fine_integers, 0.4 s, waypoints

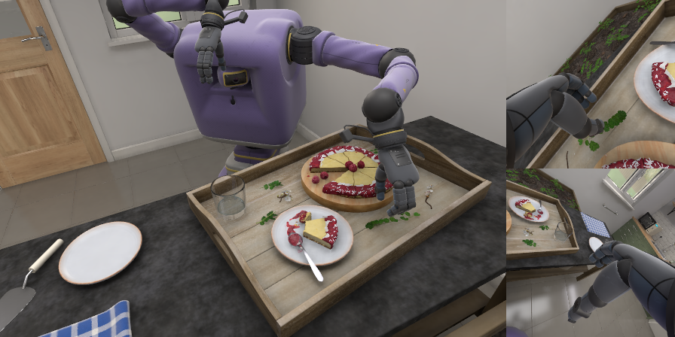R 408 68 270, 0 0 -100, 100 0 0, 83, tips 17 -11 104, 26 92 107, 7 92 107. L 613 558 80, 1 -1 -100, -79 -61 0, 33, tips 17 -17 105, 26 -65 106, 7 -65 106. Camera 1155 507 522, -75 -35 -57, -37 92 -8
40791,6840,27031,-22206,-22214,53,8260,1666,-1082,10422,2632,9175,10657,718,9175,10657,61252,55821,8050,28121,-13777,175,3296,1702,-1653,10522,2632,-6509,10622,718,-6509,10622

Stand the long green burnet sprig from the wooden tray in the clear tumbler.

40822,6838,27013,-22204,-22213,40,8260,1666,-1082,10422,2632,9174,10657,718,9174,10657,61175,55677,7459,28053,-13895,147,3574,1703,-1477,10513,2632,-6655,10637,718,-6656,10637
